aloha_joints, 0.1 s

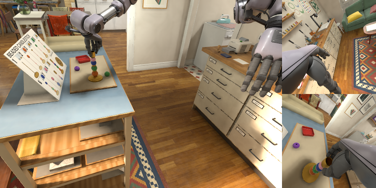R joints 34 0 40 -13 -109 159, 457 -332 184, 0 0 -100, -94 -35 0, 37, tips 15 21 125, 23 73 125, 5 73 125, -11 40 66, -27 37 59. L joints 22 22 85 23 -70 -2, 593 424 333, 0 0 -100, -100 0 0, 96, tips 15 12 123, 26 -105 124, 5 -106 125, -16 -106 122, -40 -102 103. Torso joints 786. Base. Camera 1092 346 542, -72 -38 -58, -51 86 6
[0.384, 0.392, 1.478, 0.403, -1.223, -0.038, 1.00, 0.015, 0.012, 0.123, 0.026, -0.105, 0.124, 0.005, -0.106, 0.125, -0.016, -0.106, 0.122, -0.040, -0.102, 0.103, 0.594, -0.003, 0.694, -0.224, -1.899, 2.781, 0.38, 0.015, 0.021, 0.125, 0.023, 0.073, 0.125, 0.005, 0.073, 0.125, -0.011, 0.040, 0.066, -0.027, 0.037, 0.059, 0.786, 0.000, 0.000, 0.000]

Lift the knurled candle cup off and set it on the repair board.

[0.384, 0.392, 1.478, 0.403, -1.223, -0.038, 1.00, 0.015, 0.012, 0.123, 0.026, -0.105, 0.124, 0.005, -0.106, 0.125, -0.016, -0.106, 0.122, -0.040, -0.102, 0.103, 0.594, -0.004, 0.694, -0.224, -1.899, 2.780, 0.28, 0.015, 0.027, 0.125, 0.023, 0.068, 0.125, 0.005, 0.068, 0.125, -0.012, 0.040, 0.065, -0.027, 0.038, 0.059, 0.786, 0.000, 0.000, 0.000]
